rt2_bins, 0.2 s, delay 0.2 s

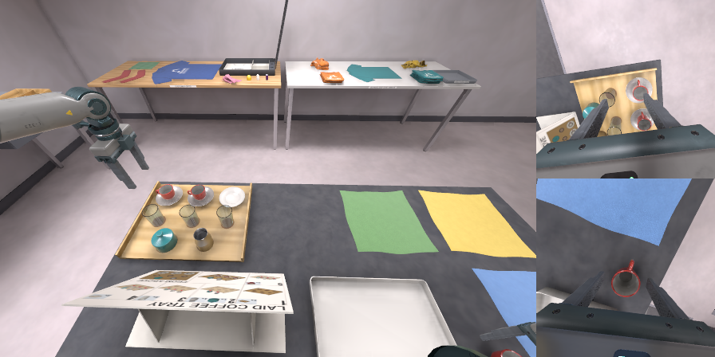R 121 -580 35, 0 0 -100, -99 -13 0, 98. L 650 417 197, 0 0 -100, 100 -8 0, 82. Base. Camera 144 -14 679, 70 -3 -72, -5 -100 -1

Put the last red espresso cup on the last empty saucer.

0 128 128 128 128 128 128 78 128 128 128 128 128 128 92 128 128 128
